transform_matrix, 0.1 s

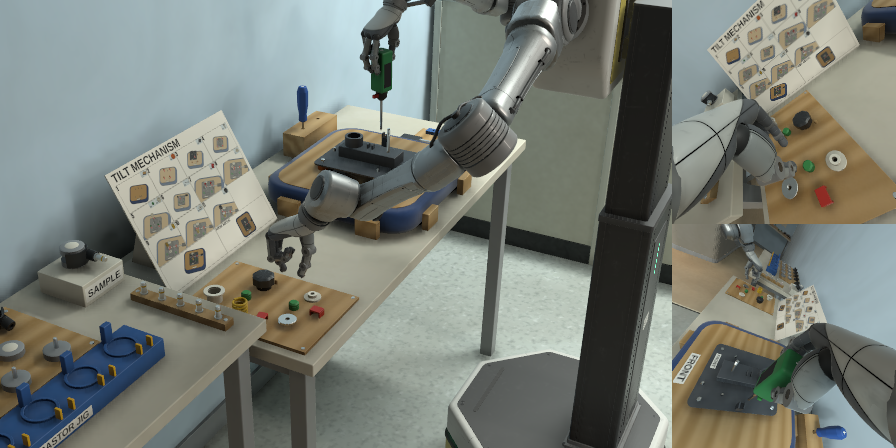R 582 -95 309, -3 2 -100, 30 95 1, 35, tips 15 25 133, 26 76 135, 7 77 135, -11 47 60. L 447 574 100, 0 0 -100, -100 -1 0, 15, tips 15 -29 134, 16 -72 135, 7 -47 80, -11 -43 71. Base. Camera -458 1999 1116, 43 -77 -48, -87 -49 0
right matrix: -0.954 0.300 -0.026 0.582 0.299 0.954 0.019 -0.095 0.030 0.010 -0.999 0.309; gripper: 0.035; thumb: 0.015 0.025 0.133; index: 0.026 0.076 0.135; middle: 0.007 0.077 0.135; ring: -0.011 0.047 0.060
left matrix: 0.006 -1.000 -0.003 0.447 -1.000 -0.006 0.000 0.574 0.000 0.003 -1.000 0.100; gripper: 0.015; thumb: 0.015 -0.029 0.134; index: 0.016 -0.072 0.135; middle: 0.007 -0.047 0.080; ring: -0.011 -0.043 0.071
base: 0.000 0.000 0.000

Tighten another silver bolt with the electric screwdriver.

right matrix: -0.947 0.321 -0.016 0.632 0.320 0.947 0.021 -0.096 0.022 0.015 -1.000 0.305; gripper: 0.020; thumb: 0.020 0.073 0.111; index: 0.023 0.050 0.126; middle: 0.006 0.053 0.125
left matrix: 0.006 -1.000 -0.002 0.447 -1.000 -0.006 0.000 0.574 0.000 0.002 -1.000 0.100; index: 0.017 -0.072 0.135; middle: 0.006 -0.047 0.080; ring: -0.011 -0.043 0.072
